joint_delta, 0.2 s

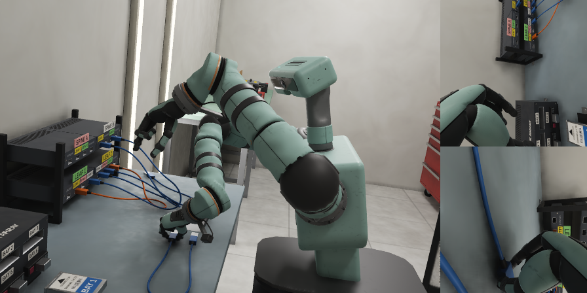R joints 120 4 -97 91 120 -130 141, 427 73 13, 4 -58 -81, 100 7 0, 6, tips 13 27 104, 13 53 105, 6 37 60. L joints 143 108 -89 121 124 -96 28, 447 345 314, 28 41 -87, -82 57 0, 26, tips 13 -13 104, 13 -66 106, 5 -37 63. Torso joints 168. Base. Camera 204 1256 561, 10 -97 -23, -98 -13 11

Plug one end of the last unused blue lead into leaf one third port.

R500500500500500500500494t501514495i502486496m500500497 L500500500500500500500499t500500500i500500500m500500500
